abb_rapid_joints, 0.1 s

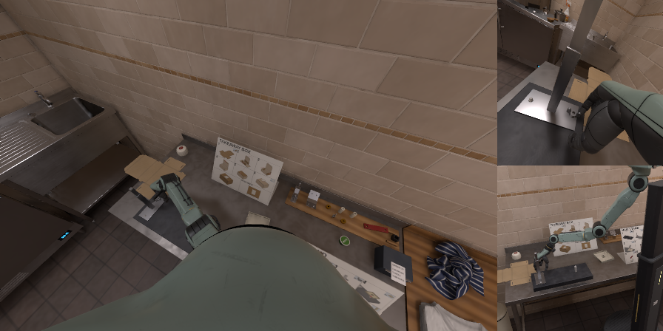R joints -47 30 53 20 -50 -17, 486 552 74, -15 9 -99, 52 86 0, 29, tips 19 25 149, 19 93 150, 8 53 89, -13 48 80. Torso joints 841. Base. Head 6 53. Camera 104 8 963, 60 6 -80, 10 -100 0
MoveAbsJ [-46.8,30.3,53.3,19.6,-49.9,-16.9], vmax, fine, tool0;
g_MoveTo 28.7;
Set_thumb [19.3,24.8,148.7];
Set_index [19.2,92.6,150.3];
Set_middle [8.3,52.7,89.1];
Set_ring [-13.3,48.4,79.7];
Set_torso [840.7];
Set_base [0.0,0.0,0.0];
Set_head [5.7,53.0];

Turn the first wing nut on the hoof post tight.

MoveAbsJ [-46.6,27.0,58.8,19.0,-52.2,-16.0], vmax, fine, tool0;
g_MoveTo 27.7;
Set_thumb [19.3,24.1,148.8];
Set_index [19.2,88.6,150.3];
Set_middle [8.3,52.7,89.2];
Set_ring [-13.3,48.4,79.2];
Set_base [-0.1,0.0,0.0];
